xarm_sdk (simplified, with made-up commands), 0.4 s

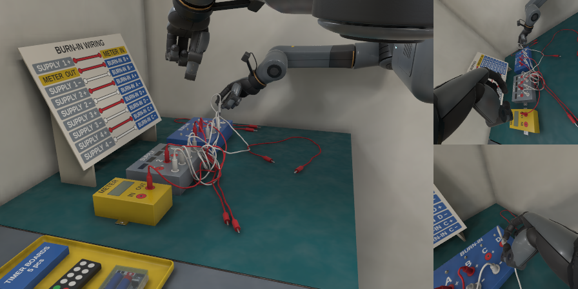R 580 -402 101, 53 45 -72, 54 -83 -13, 0, tips 16 36 108, 25 58 110, 6 45 62, -14 43 56. L 502 99 293, 17 -1 -99, -48 87 -9, 7, tips 17 -30 108, 25 -63 109, 6 -44 75, -13 -40 66. Base. Camera 252 762 424, 26 -90 -35, -96 -28 0
right.set_servo_cartesian([579.9, -402.0, 101.1, -169.6, -43.2, 25.7])
right.set_gripper_position(0)
right.move_thumb(15.7, 36.3, 107.9)
right.move_index(24.9, 57.5, 110.2)
right.move_middle(5.6, 45.1, 62.4)
right.move_ring(-13.6, 42.8, 56.3)
left.set_servo_cartesian([502.0, 99.0, 292.7, -174.9, 8.3, -150.6])
left.set_gripper_position(64)
left.move_thumb(17.4, -29.9, 107.9)
left.move_index(25.4, -63.1, 109.1)
left.move_middle(5.6, -44.1, 75.0)
left.move_ring(-13.1, -40.3, 66.5)
base.move(0.0, 0.0, 0.0)

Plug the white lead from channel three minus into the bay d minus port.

right.set_servo_cartesian([582.2, -383.4, 93.4, -170.0, -42.4, 28.9])
right.move_thumb(19.0, 48.0, 101.8)
right.move_index(23.9, 45.1, 102.3)
right.move_middle(5.6, 45.5, 62.1)
right.move_ring(-13.7, 42.7, 56.4)
left.set_servo_cartesian([501.9, 99.2, 292.7, -174.8, 8.3, -150.6])
left.set_gripper_position(66)
left.move_thumb(17.3, -29.9, 107.9)
left.move_index(25.7, -63.4, 109.0)
left.move_middle(5.6, -43.9, 74.7)
left.move_ring(-13.2, -40.6, 66.4)
